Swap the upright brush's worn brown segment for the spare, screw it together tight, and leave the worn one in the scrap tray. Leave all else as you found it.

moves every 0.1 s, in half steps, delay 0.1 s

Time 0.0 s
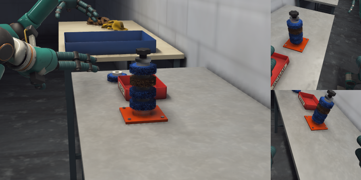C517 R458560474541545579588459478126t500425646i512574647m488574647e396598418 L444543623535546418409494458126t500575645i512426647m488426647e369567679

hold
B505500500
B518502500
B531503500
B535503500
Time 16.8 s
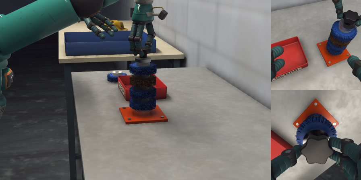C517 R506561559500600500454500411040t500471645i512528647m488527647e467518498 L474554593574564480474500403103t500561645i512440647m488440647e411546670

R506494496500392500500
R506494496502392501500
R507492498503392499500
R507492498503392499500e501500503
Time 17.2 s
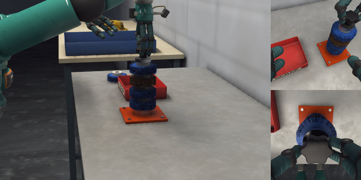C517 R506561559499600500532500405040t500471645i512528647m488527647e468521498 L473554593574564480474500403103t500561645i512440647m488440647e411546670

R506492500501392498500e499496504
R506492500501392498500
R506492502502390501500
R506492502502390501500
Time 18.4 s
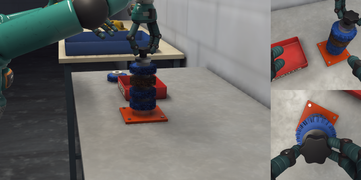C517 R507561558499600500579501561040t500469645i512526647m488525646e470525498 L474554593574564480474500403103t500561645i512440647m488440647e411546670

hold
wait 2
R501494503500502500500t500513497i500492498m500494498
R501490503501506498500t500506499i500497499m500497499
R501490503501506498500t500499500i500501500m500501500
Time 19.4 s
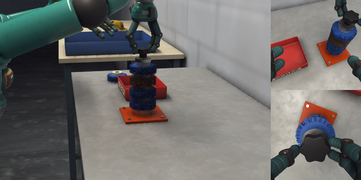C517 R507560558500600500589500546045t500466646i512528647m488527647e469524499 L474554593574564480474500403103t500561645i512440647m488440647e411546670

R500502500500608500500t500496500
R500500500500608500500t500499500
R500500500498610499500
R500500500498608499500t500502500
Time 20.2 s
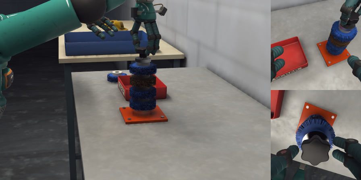C517 R507560559500600500545500411054t500464645i512535647m488535646e468521498 L474554593574564480474500403103t500561645i512440647m488440647e411546670

R500500500500610500500
R500500500498608499500
R501500498498608499500e494486500
R500500500500608500500
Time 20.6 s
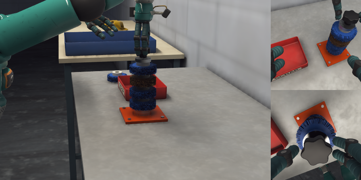C517 R507560558500600500468500405054t500464645i512535647m488535646e468520498 L474554593574564480474500403103t500561645i512440647m488440647e411546670

R500500500500608500500
R500502500500608500500
R500502500498608499500
R500500500498610499500
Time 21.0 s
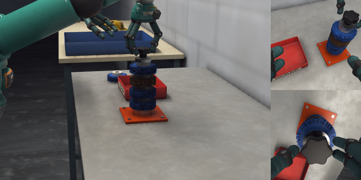C517 R507560558500600500410500457054t500464645i512535647m488535646e467517498 L474554593574564480474500403103t500561645i512440647m488440647e411546670

R500500500498610499500e491486501
R500500500501610498500
R500500500501608498500
R500500500500608500500
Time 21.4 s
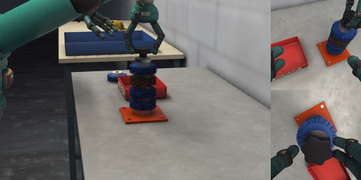C517 R507560559500600500407500536054t500464645i512535647m488535646e465515498 L474554593574564480474500403103t500561645i512440647m488440647e411546670

R500502500498608499500
R500500500498608499500
R500500500500600500500e491484503
R500502500500564500500
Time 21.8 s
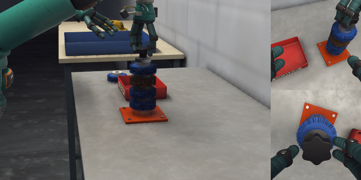C517 R507560559500600500460500592054t500464645i512535647m488535646e464513499 L474554593574564480474500403103t500561645i512440647m488440647e411546670

hold
R500500500
R500500500500500500500
hold
hold
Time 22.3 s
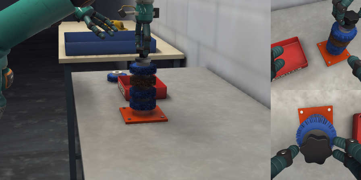C517 R507561559500600500488500599054t500464645i512535647m488535646e463511499 L474554593574564480474500403103t500561645i512440647m488440647e411546670

Rt500504500i500496500m500496500
Rt500512500i500488500m500488500
Rt500506500i500496500m500496500
Rt500504499i500496499m500497499
Rt500507498i500496499m500496499
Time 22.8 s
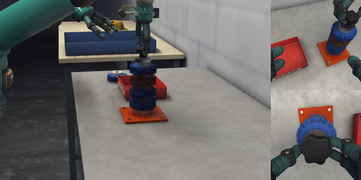C517 R507561558500600500487500599043t500470645i512529647m488529647e463511499 L474554593574564480474500403103t500561645i512440647m488440647e411546670

Rt500513497i500491498m500491498
R500498500500492500500t500513497i500491498
R500498500500454500500t500514497i500489498m500490498
R499498502502414501500t500514496i500488497m500489498
R499498502502394501500
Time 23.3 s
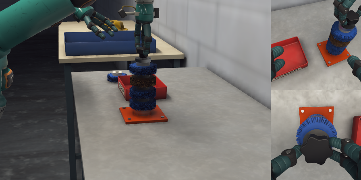C517 R507561558500600500474500597039t500472645i512528646m488527646e464512499 L474554593574564480474500403103t500561645i512440647m488440647e411546670

R498498499500394500500
R498498499500390500500
R500496500499390502500
R501496498499392502500
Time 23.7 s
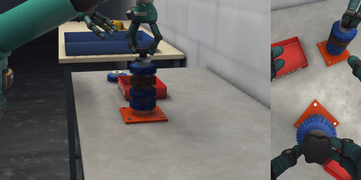C517 R507561559500600500413500549039t500472645i512528646m488527646e465515498 L474554593574564480474500403103t500561645i512440647m488440647e411546670

R501496498502390501500e503506497
R499496497502392501500
R501496496500392500500
R501496496500390500500
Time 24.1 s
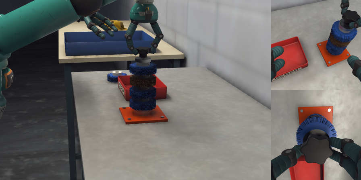C517 R507561559500600500404500472039t500472645i512528646m488527647e466517498 L474554593574564480474500403103t500561645i512440647m488440647e411546670

R503494497500390500500
R503494497500390500500
R503494497500392500500e501504498
R506494496502394501500
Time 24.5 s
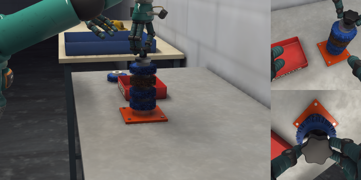C517 R506561559500600500454500411039t500472645i512528646m488527647e468520498 L474554593574564480474500403103t500561645i512440647m488440647e411546670

R505494497502392501500
R505494497500392500500
R507494498501390498500
R506494500503390499500
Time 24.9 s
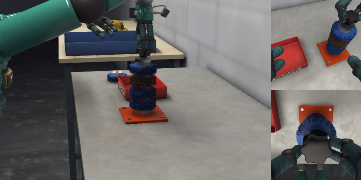C517 R506560559499600500531500405039t500471645i512528646m488527647e468521498 L473554593574564480474500403103t500561645i512440647m488440647e411546670

R506492500503392499500e501500503
R506492500500390500500e498496506
R506492502500390500500i500491498
R505492504503392499500
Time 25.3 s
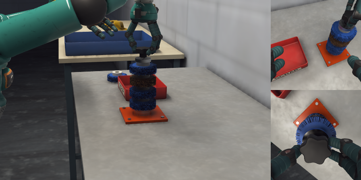C517 R506560558499600500591500458039t500470645i512526646m488526647e469523498 L474554593574564480474500403103t500561645i512440647m488440647e411546670

R503492503503392499500
R503492503502390501500
R503492503502398501500
R503492503503436499500
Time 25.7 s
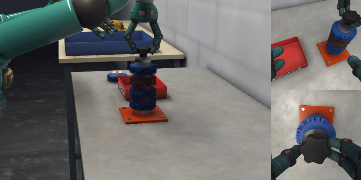C517 R507560558499600499593501536039t500470645i512526646m488526647e470525498 L474554593574564480474500403103t500561645i512440647m488440647e411546670

R501492503501476498500
hold
hold
R500500500500500500500
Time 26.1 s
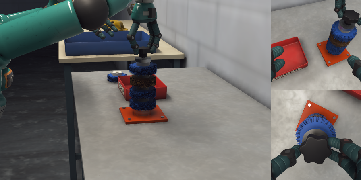C517 R507560558500600499579501561039t500470645i512526646m488526647e470525499 L474554593574564480474500403103t500561645i512440647m488440647e411546670

hold
hold
hold
R500500500
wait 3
Rm500492497
R501496503500502500500t500507499i500496499m500496499
R501492503500506500500t500499500i500501500m500500501
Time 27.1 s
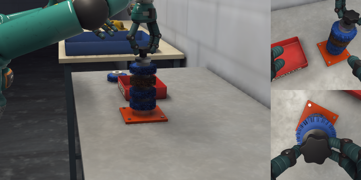C517 R507561558500600500579500561039t500470645i512527646m488526647e470525498 L474554593574564480474500403103t500561645i512440647m488440647e411546670

R501490503502506501500t500498500i500502500m500502500
R501492503502512501500t500498500i500503500m500503500
R499498502500548500500t500498500i500504500m500504500e494482500
R499502502498586499500t500496500i500507500m500508500
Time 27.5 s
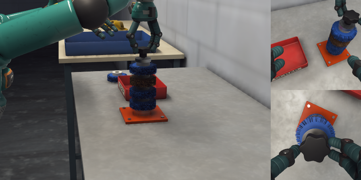C517 R507559558499600500583500556044t500467646i512528647m488527647e470525499 L474554593574564480474500403103t500561645i512440647m488440647e411546670

R500500500498606499500t500496499
R500502500500608500500
R500502500501608498500t500500499
R500500500499608497500t500501500e494486498
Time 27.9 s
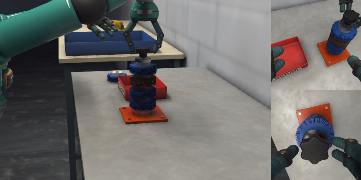C517 R507559559500600500599500490055t500463645i512534647m488534647e469522499 L474554593574564480474500403103t500561645i512440647m488440647e411546670

R500500500498610499500
R500500500500610500500
R500502500500608500500
R500500500500606500500
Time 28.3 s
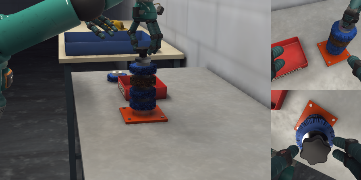C517 R507560559500600500561500421055t500463645i512535647m488535647e468520498 L474554593574564480474500403103t500561645i512440647m488440647e411546670

R500500500500608500500
R500500500498608499500e492484499
R500502500498608499500
R500500500499608497500
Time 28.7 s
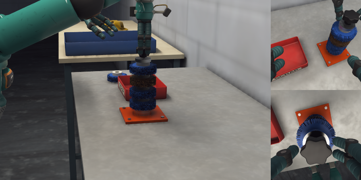C517 R507560559500600500487500401055t500464645i512535647m488535647e467518498 L474554593574564480474500403103t500561645i512440647m488440647e411546670

R500502500501608498500
R501500498500608500500
R501500498500608500500
R500500500498608499500
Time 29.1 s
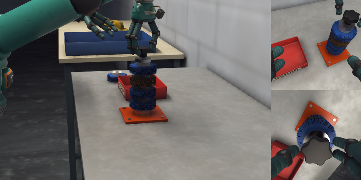C517 R507560558500600500420500440055t500464645i512535647m488535647e466516498 L474554593574564480474500403103t500561645i512440647m488440647e411546670

R500502500498608499500
R500502500500608500500e491484501
R498500499500608500500
R498498499498608499500
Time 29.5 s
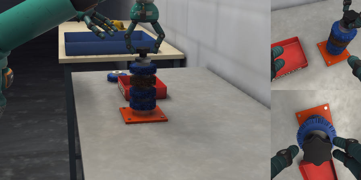C517 R507560558500600500400500506055t500464645i512535647m488535647e465513499 L474554593574564480474500403103t500561645i512440647m488440647e411546670

R500500500498608499500
R502502501499608497500
R500502500501606498500
R500500500500600500500
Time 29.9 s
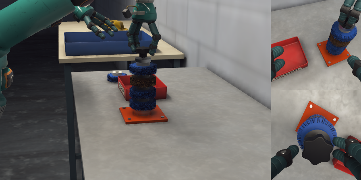C517 R507560558500600500443500582055t500464645i512535647m488535647e463510499 L474554593574564480474500403103t500561645i512440647m488440647e411546670

R500500500500566500500
hold
R500500500500504500500
hold
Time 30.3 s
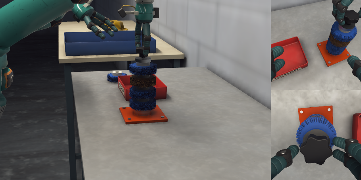C517 R507560559500600500487500599055t500464645i512535647m488535647e462509500 L474554593574564480474500403103t500561645i512440647m488440647e411546670

Rt500504500i500496500m500496500
Rt500512500i500488500m500488500
hold
Rt500503500i500497500m500497500
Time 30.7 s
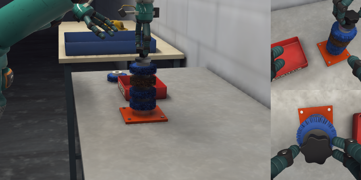C517 R507560558500600500488500599052t500465645i512534647m488534647e462509500 L474554593574564480474500403103t500561645i512440647m488440647e411546670

Rt500507498i500495498m500496498
Rt500513496i500491497m500492497
R500500500500492500500t500514496i500490497m500490497
R498498499500454500500t500515496i500488498m500489498
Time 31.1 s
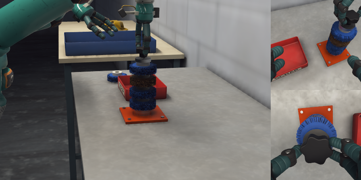C517 R507560558500600500487500599040t500471645i512528646m488527646e462509500 L474554593574564480474500403103t500561645i512440647m488440647e411546670

R498498499500414500500t500514496
R498498499502396501500i500488497
R498498499501392503500
R498498499499390502500
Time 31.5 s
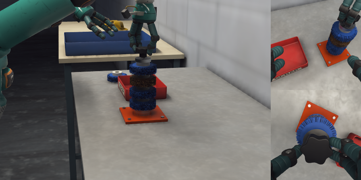C517 R507560559500600500432500574039t500472645i512528647m488527647e463511499 L474554593574564480474500403103t500561645i512440647m488440647e411546670

R499498497500390500500
R499496497500390500500
R499496497500390500500
R501496496500390500500
